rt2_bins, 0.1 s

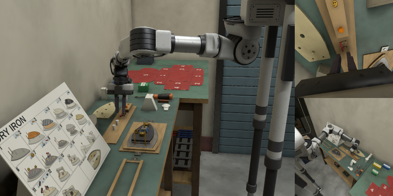R 735 -94 839, 0 26 -97, -100 -2 0, 19. Base. Camera 361 1179 1399, 18 -92 -36, -98 -18 -3

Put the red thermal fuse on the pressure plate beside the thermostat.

0 129 128 124 128 128 128 212 128 128 128
